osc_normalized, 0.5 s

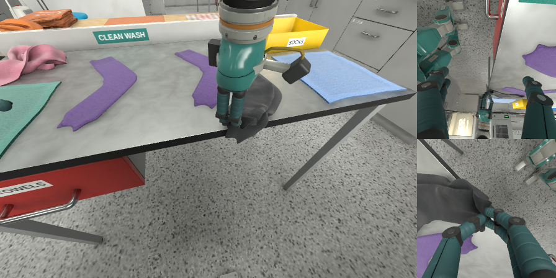R 385 -126 837, 10 -9 -99, -76 64 -13, 0, tips 0 -9 146, 12 3 148, -12 3 147. L 362 240 902, 0 -58 -81, 100 0 0, 126, tips 0 75 145, 12 -74 147, -12 -74 147. Base. Head -15 50. Camera 182 -20 1033, 62 -17 -77, -26 -97 0

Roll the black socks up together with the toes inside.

[-0.002, 0.005, -0.003, -0.005, -0.016, 0.000, 0.99, 0.000, 0.000, 0.000, 0.000, 0.000, 0.000, 0.000, 0.000, 0.000, 0.000, 0.000, 0.000, 0.000, 0.000, 0.000, -1.00, 0.000, 0.000, 0.000, 0.000, 0.000, 0.000, 0.000, 0.000, 0.000, 0.000, 0.000, 0.000, 0.000, 0.000]
